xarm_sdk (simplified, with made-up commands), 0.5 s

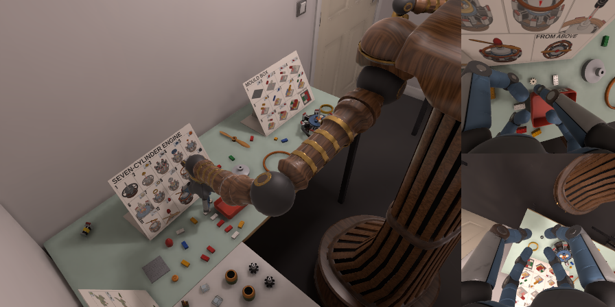R 435 -299 1117, 0 0 -100, 10 100 0, 43, tips 0 -32 179, 32 0 179, 0 31 179, -32 0 179. L 454 672 873, 29 -18 -94, 80 -49 34, 15, tips 0 0 179, 34 0 132, 0 -34 132, -34 0 132. Base. Camera -409 981 1965, 64 -32 -70, -52 -85 -9
right.set_servo_cartesian([434.9, -299.3, 1116.6, -179.8, 0.1, 174.4])
right.set_gripper_position(188)
right.move_thumb(0.0, -31.6, 178.5)
right.move_index(31.7, 0.0, 178.8)
right.move_middle(0.0, 31.2, 178.7)
right.move_ring(-31.7, 0.0, 178.7)
left.set_servo_cartesian([454.0, 672.1, 873.4, 160.0, 0.3, 58.6])
left.set_gripper_position(66)
left.move_thumb(0.0, 0.2, 179.0)
left.move_index(33.8, -0.3, 131.9)
left.move_middle(0.2, -34.5, 131.7)
left.move_ring(-34.4, -0.2, 132.0)
base.move(0.0, 0.0, 0.0)

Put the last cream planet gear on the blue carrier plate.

right.set_gripper_position(187)
right.move_thumb(0.0, -32.3, 178.8)
right.move_index(32.1, 0.0, 178.9)
right.move_middle(0.0, 31.5, 178.9)
right.move_ring(-32.1, 0.0, 178.9)
left.set_servo_cartesian([457.4, 670.1, 832.7, 160.0, -0.3, 58.6])
left.set_gripper_position(65)
left.move_index(33.9, -0.4, 131.8)
left.move_middle(0.2, -34.6, 131.6)
left.move_ring(-34.5, -0.4, 132.3)
base.move(0.1, 0.0, 0.0)
